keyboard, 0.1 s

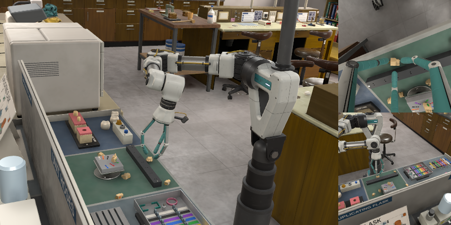R -6 745 1350, -20 98 -2, -45 -11 -89, 34, tips 0 -23 200, 21 12 200, -20 12 200. Base. Camera 784, 3 39 92, 100 -8 0

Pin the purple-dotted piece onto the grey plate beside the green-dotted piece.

> a1 f5
